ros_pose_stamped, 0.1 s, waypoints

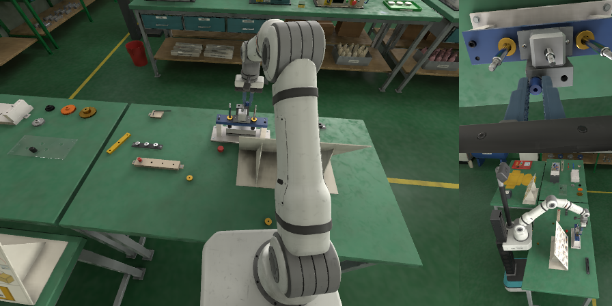R 698 44 186, 1 0 -100, 14 99 1, 14. Base. Head -2 53. Camera -3 147 764, 60 -2 -80, -4 -100 0
pose: {position: {x: 0.6981, y: 0.0444, z: 0.1861}, orientation: {x: 0.070, y: 0.998, z: 0.002, w: 0.006}}
gripper: {position: 0.0145}
base: {forward: 0.0000, left: 0.0000, turn_left: 0.000}
head: {pan: -0.036, tilt: 0.932}

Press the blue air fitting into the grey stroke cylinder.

pose: {position: {x: 0.6979, y: 0.0445, z: 0.1847}, orientation: {x: 0.069, y: 0.998, z: -0.002, w: 0.001}}
gripper: {position: 0.0325}
base: {forward: 0.0001, left: 0.0000, turn_left: 0.000}
head: {pan: -0.019, tilt: 0.935}
